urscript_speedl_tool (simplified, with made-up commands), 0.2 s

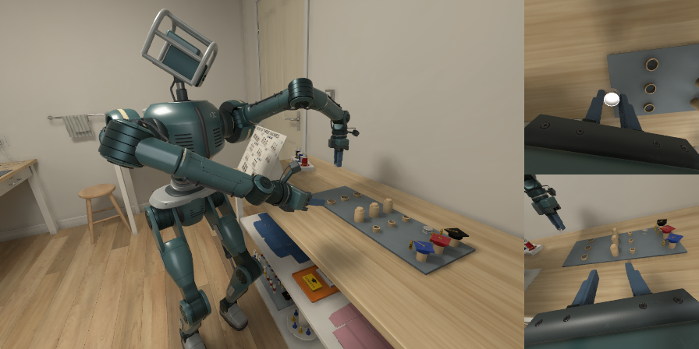R 141 320 642, 78 39 49, 53 2 -85, 48. L 338 345 1052, 0 100 0, 6 0 -100, 26. Base. Camera 484, -2 34 94, 100 5 0

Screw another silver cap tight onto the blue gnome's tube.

right: speedl(in_tool([0.000, 0.000, 0.000, 0.00, 0.00, 0.00]), a=5)
right: rq_move(143)
left: speedl(in_tool([-0.056, -0.277, -0.018, 0.00, 0.00, 0.00]), a=5)
left: rq_move(217)
set_base([0.000, 0.000, 0.00])
